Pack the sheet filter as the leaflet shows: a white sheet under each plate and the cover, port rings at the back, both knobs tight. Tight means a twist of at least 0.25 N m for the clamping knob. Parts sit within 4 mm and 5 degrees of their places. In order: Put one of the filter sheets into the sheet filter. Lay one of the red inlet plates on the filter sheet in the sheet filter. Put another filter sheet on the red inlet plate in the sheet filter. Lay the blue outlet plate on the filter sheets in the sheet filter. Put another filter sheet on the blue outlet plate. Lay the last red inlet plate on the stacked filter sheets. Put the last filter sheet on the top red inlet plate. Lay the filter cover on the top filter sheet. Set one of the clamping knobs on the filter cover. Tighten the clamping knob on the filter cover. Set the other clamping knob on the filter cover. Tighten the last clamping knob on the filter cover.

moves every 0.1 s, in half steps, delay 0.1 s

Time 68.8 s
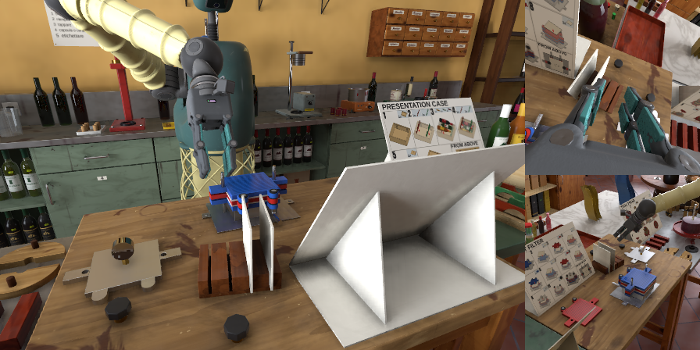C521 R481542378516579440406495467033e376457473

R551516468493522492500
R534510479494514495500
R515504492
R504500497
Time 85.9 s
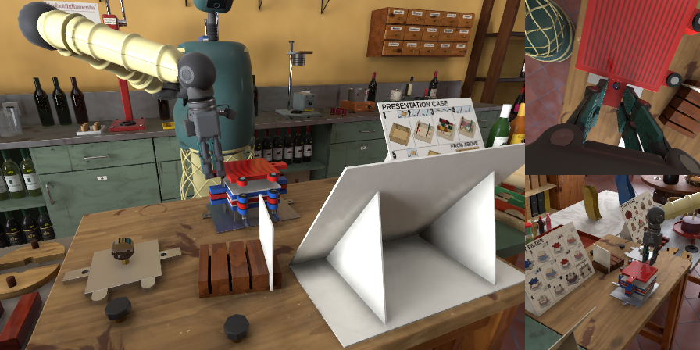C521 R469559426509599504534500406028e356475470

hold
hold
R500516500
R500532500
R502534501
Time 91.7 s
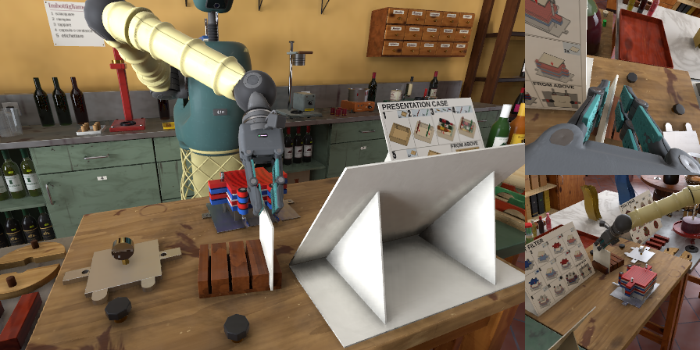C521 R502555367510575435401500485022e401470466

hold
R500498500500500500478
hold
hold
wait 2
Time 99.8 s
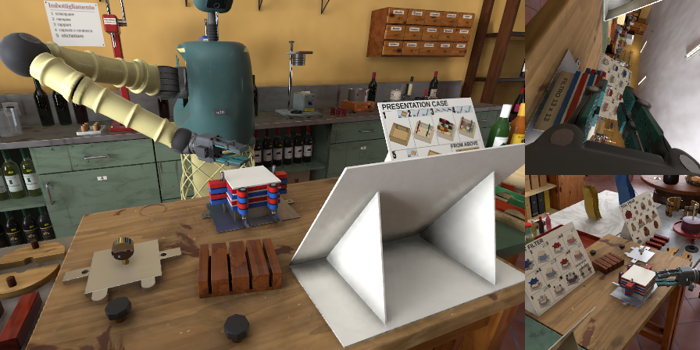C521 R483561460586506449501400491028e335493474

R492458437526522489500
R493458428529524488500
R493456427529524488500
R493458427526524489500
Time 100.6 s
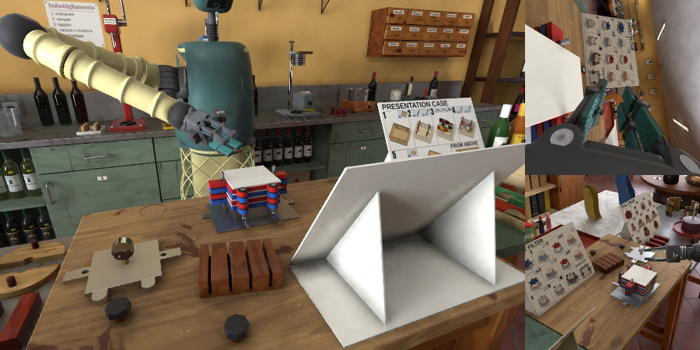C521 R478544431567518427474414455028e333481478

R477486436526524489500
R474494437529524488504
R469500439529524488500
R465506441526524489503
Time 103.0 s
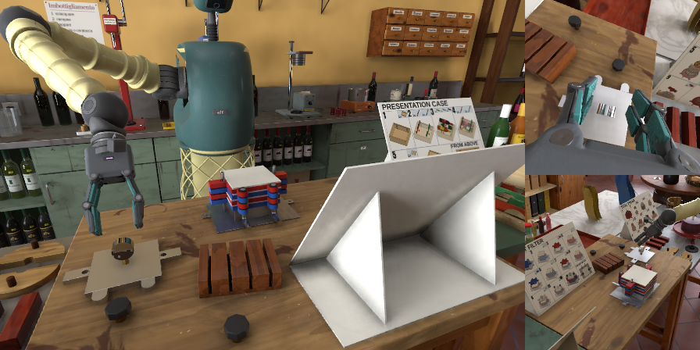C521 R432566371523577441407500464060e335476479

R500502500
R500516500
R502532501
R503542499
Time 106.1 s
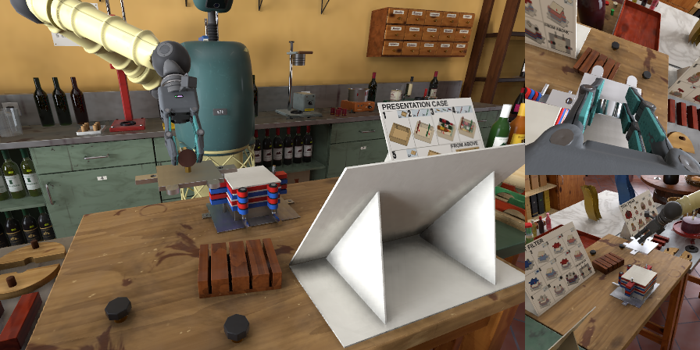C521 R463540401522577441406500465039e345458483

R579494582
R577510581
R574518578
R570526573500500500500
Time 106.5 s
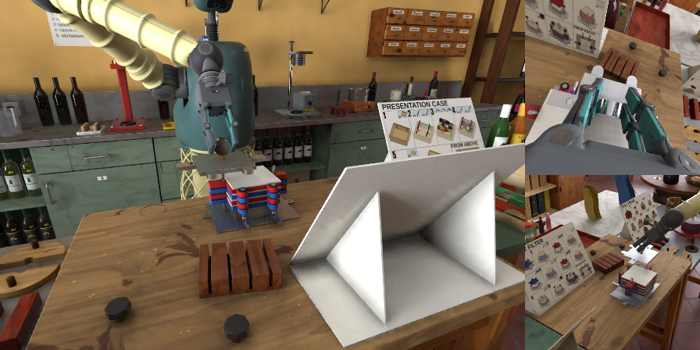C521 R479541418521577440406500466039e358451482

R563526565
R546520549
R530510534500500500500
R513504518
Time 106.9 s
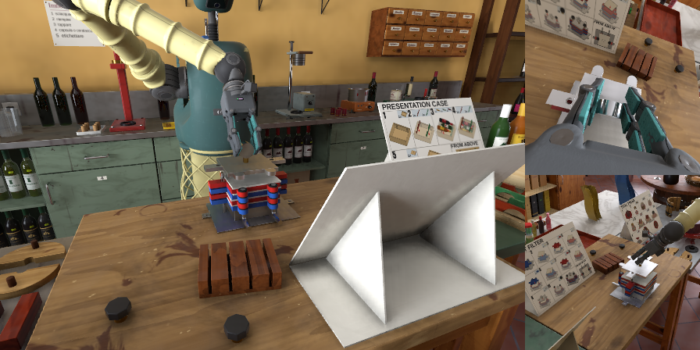C521 R492546430521577440406500466039e371450479

hold
hold
hold
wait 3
R499494502
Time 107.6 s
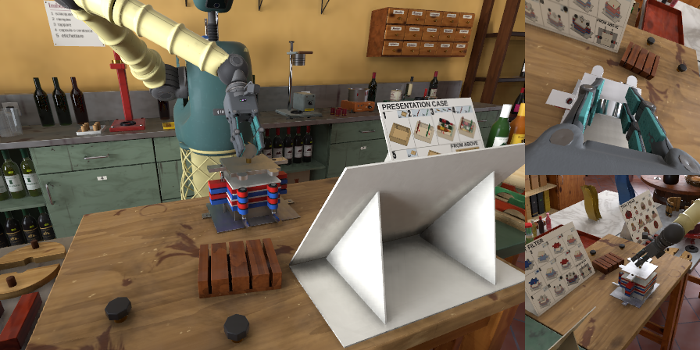C521 R493547432521577440406500466039e373450478

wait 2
R501496503
hold
R501498503
R501502503
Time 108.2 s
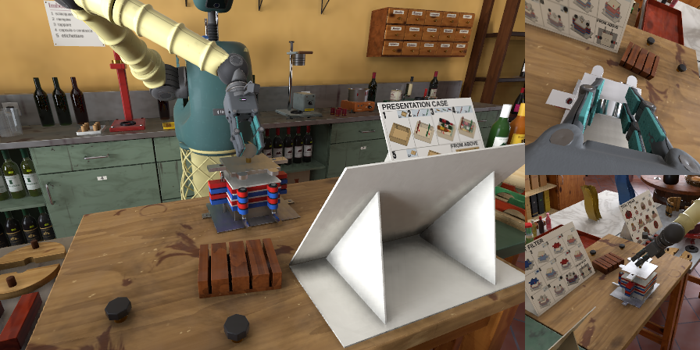C521 R493547432521577440406500466039e373449478

R501506503500502500500
R501506503
R501508503
R501514503
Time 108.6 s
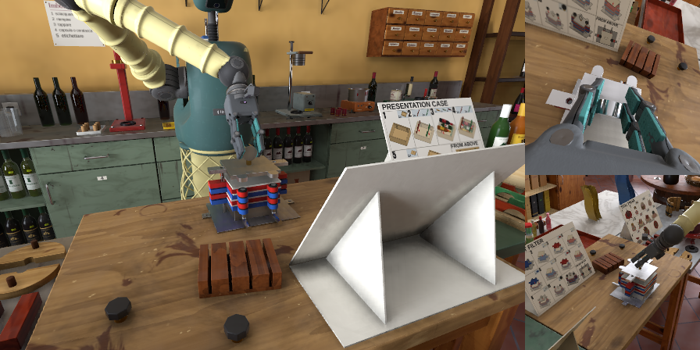C521 R493548432521577440405500467039e374450478

R501512503
R501504503
hold
hold
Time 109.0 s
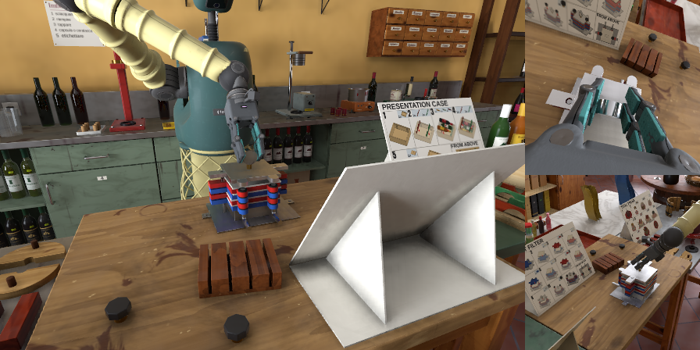C521 R493551432521577440405500467039e375451477

R499502502
R500510500
R500512500
R501508503
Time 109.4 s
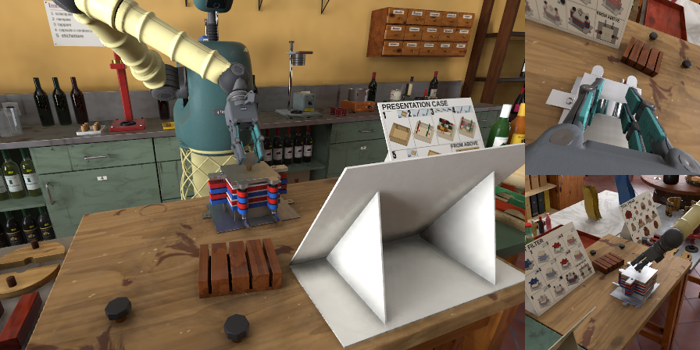C521 R493553432521577440405500467039e375452476

R501502503
hold
R499498502
hold
R500502500500500500517
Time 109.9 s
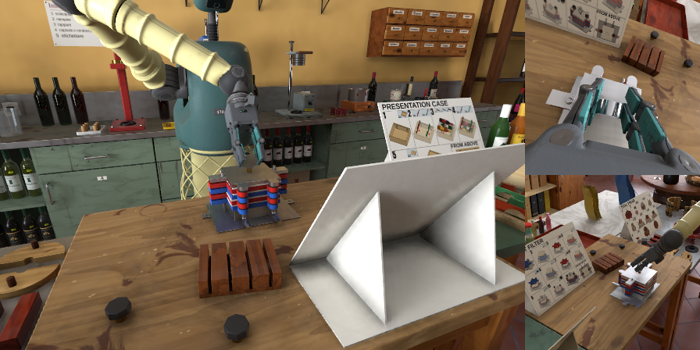C521 R493554432521577440405500467039e375453476

hold
hold
hold
hold
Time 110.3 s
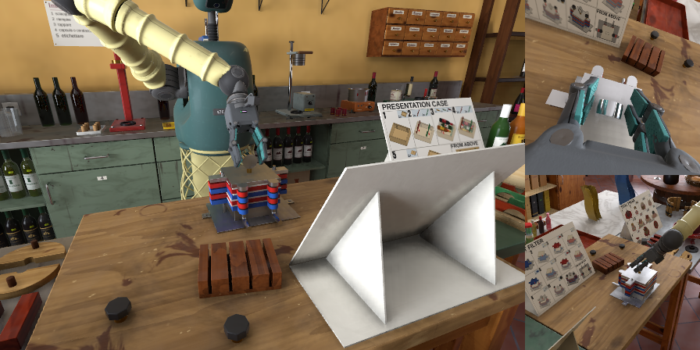C521 R493554432521577440406500467056e375453476

hold
R500478504
R497454505
R488432493
R477428474499504502500e464478522
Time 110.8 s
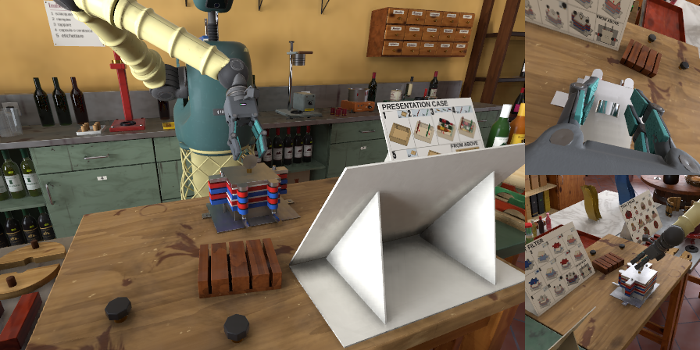C521 R492548432521577440406500467056e374451477

R463450442499508502500e462494512
R455484418498508499500e466512500
R453510405498508499500
R454526408498510499500
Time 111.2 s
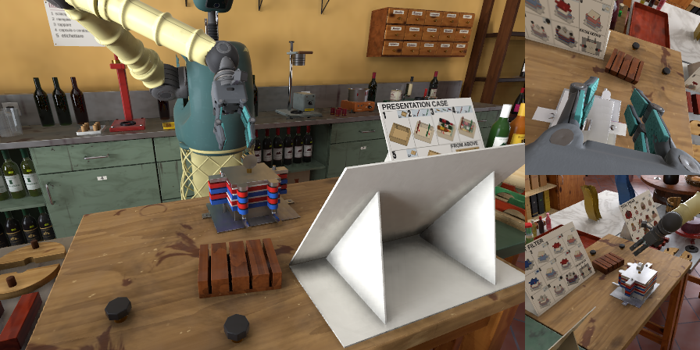C521 R484539418518577438404500472056e366449480

R454534410498510499500
R454538412497508501500
R454540412497508501500
R454540410498510499500
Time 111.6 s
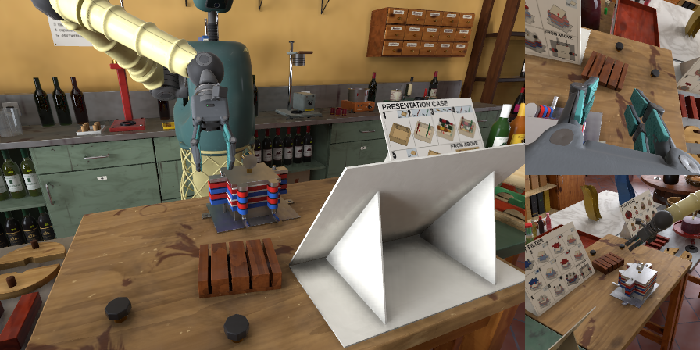C521 R473547399514576437402499478056e363456477

R456538411496510498500
R455538413496508500500
R454540412497508501500
R454538410498510499500
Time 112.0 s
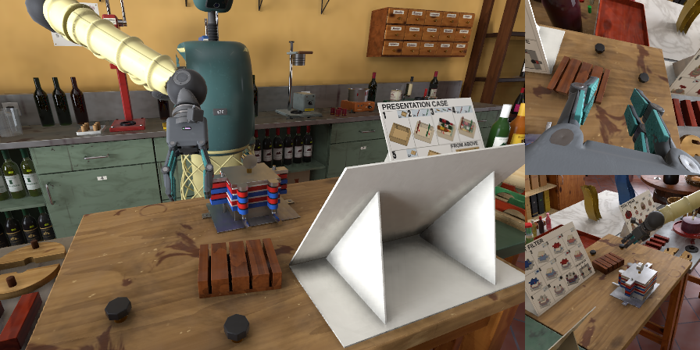C521 R463555379509576435401500485056e362464473

R456538411496510498500
R455540413496508500500
R455538413497508501500
R456536411497508501500
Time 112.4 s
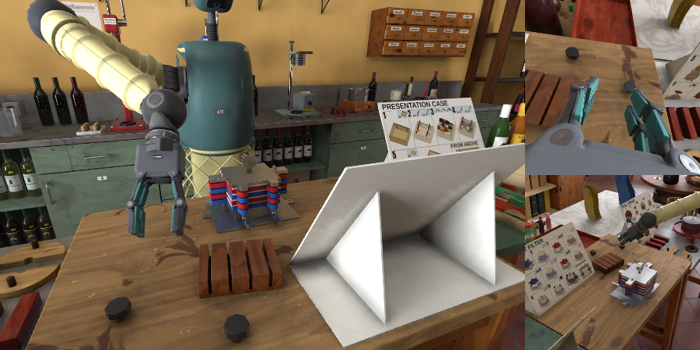C521 R453564360505575434400500492056e363473468

R461536416497508501500
R464534427496508500500
R473522445496506498500
R482514466498504499500
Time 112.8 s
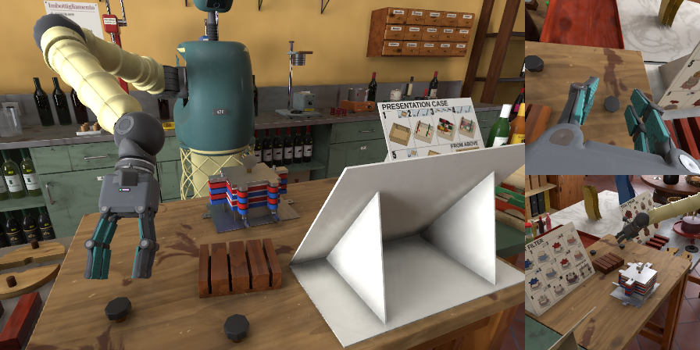C521 R444572342501574433400500498056e368483464

R494506486
R502500496
hold
hold
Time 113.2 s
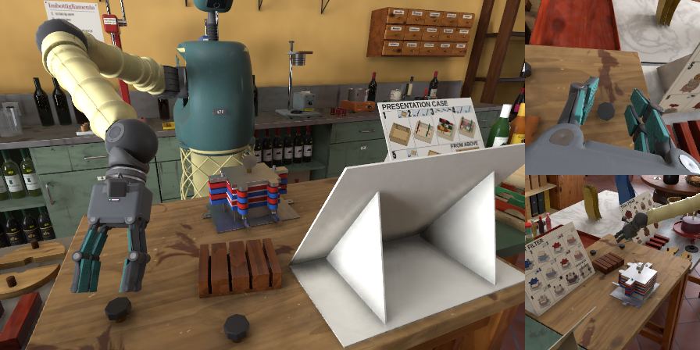C521 R442573339500574433400500499056e369486463

R502514501
R502530501
R502540501
R502542501
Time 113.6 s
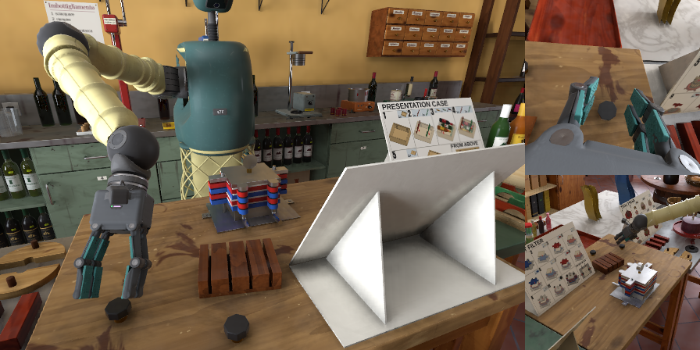C521 R442577339500574433400500499056e370488462

R500536500
R500526500
R501514503
R501504503
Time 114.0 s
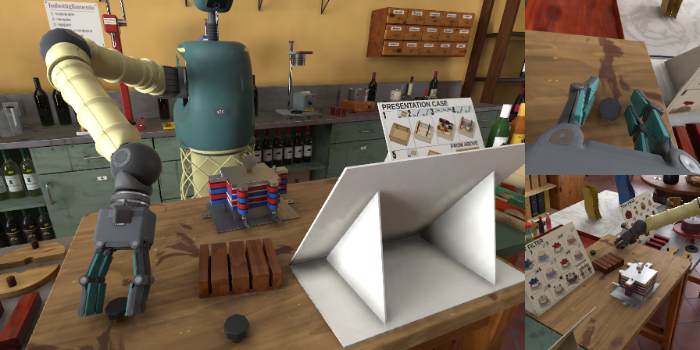C521 R442584339500574433400500499056e371492461

hold
R500498500500502500460
R500500500500502500460
R502500501500500500460
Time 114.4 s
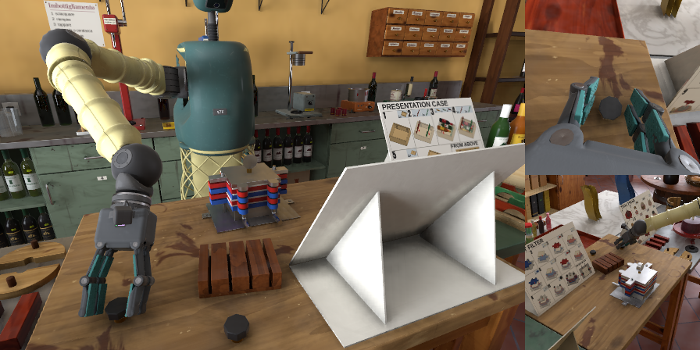C521 R442584339500574432400500500050e371492461

R502498501500500500460
R500498500
hold
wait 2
R503478504500498500500
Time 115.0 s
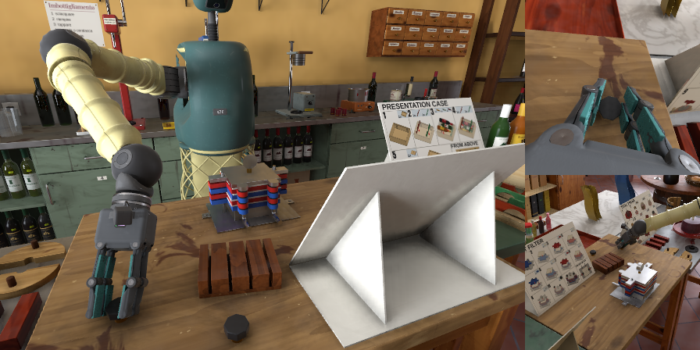C521 R442584339500574433400500500034e371492461

R505456512502496501500
R513444536506490501500
R522444561510484503500
R531452579514478503500
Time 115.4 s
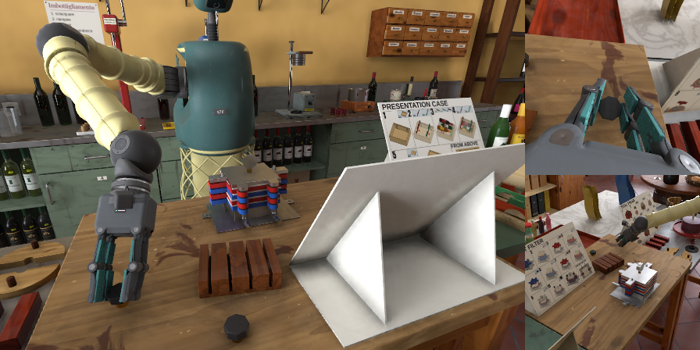C521 R444577342502575434400500496034e368487463

R535462588516476504500
R537470594516474504500
R535470593516474504500
R537468594515474501500
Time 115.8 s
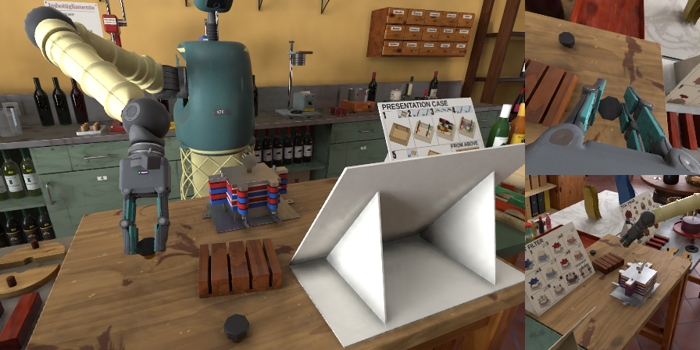C521 R451568361511581442402498479034e360477468

R537468594512474499500
R536470596507474499500
R537468594503472499500
R537466594501472498500
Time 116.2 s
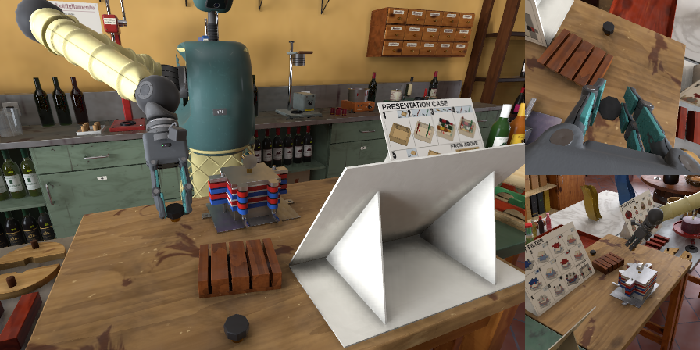C521 R458562381520585451408499461034e353471472

R537466594498474495500e462488521
R537468594495474493500
R537468594491472491500
R537468594489472490500
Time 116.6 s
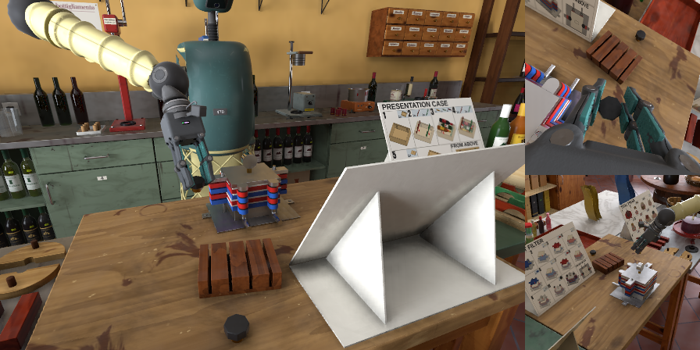C521 R466554401532583454418500443034e345468477

R537470592489474490500
R534480586491476491500
R531492575491478491500
R520510547494486495500
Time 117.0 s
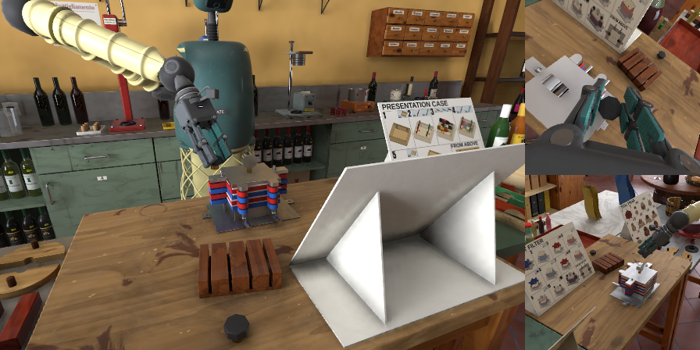C521 R474548421546576455430500429034e339466481

R508524520
R502520505501498498500
R502508501
R502500501500498500500
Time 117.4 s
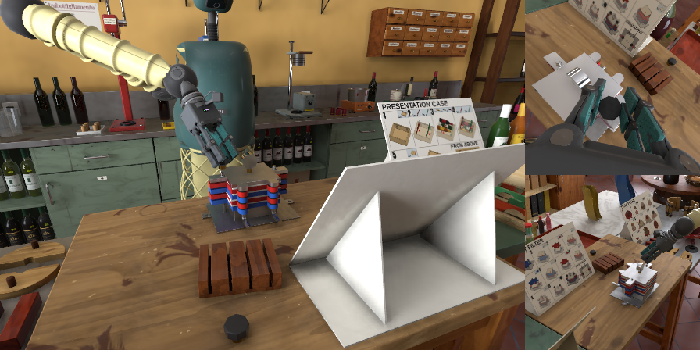C521 R476552427551574456434500425034e337468481

hold
hold
hold
hold
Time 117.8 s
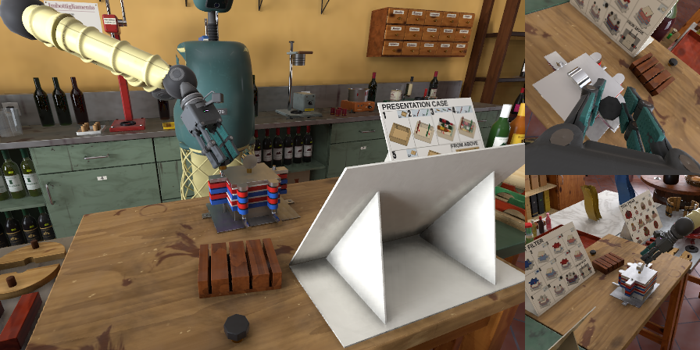C521 R476552427551574456435500424034e337468481

R498502499
R498506499
R498508499
R500508500
R500506500
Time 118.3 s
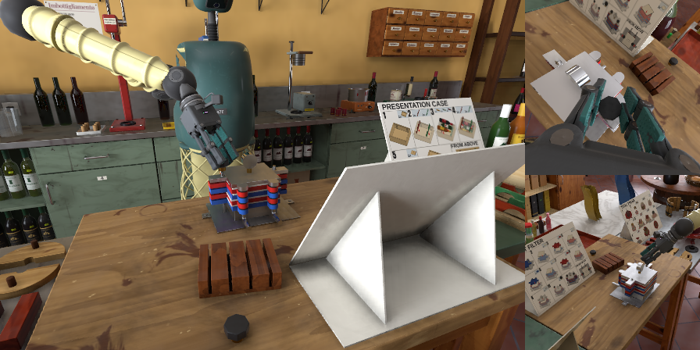C521 R476553427551574456435500424034e337469481

R502506501500502500500
R500502500500508500500
R496500498500516500500
R497500501500520500500
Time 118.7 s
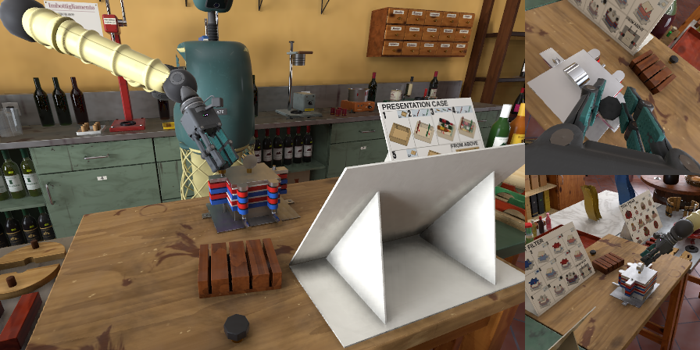C521 R476554426550574455433500426034e338470480

R500500504499520502500e511506492
R503500504499518502500
R504502500500518500500
R505502498500520500500
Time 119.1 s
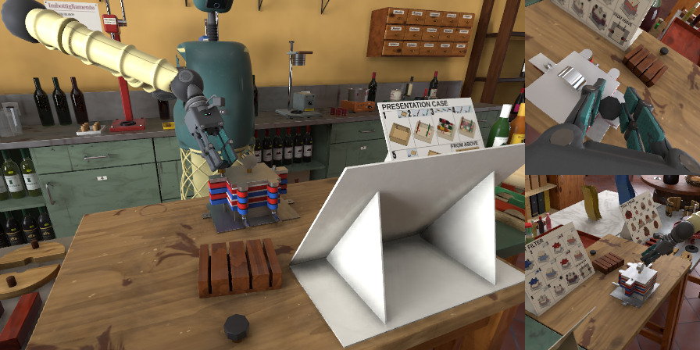C521 R475554427543574448423500436034e340470479

R504500497500520500500
R500498496500520500500
R498500495498518499500
R498502499498518499500
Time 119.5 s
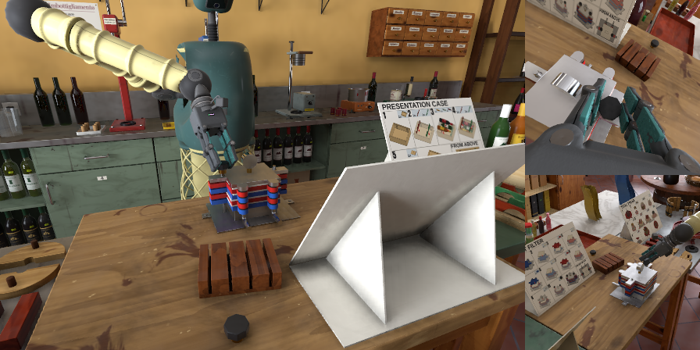C521 R476554426535574443414500448034e344470477

R498504499500518500500
R500504500500512500500
R500500500
hold
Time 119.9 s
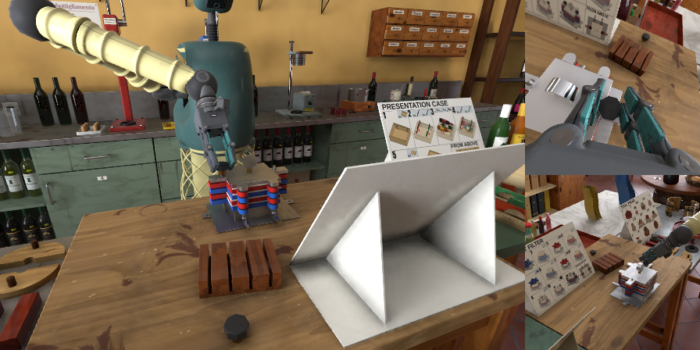C521 R475555426528574439409500459034e348469475

hold
R500498500500500500516
hold
hold
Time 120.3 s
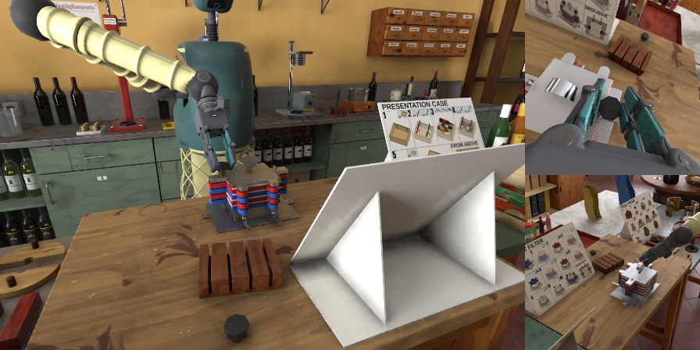C521 R475555426528574439409500459035e348469475

R500500500
R500500500502500501500
R500502500507500504500
R501502503516500508500
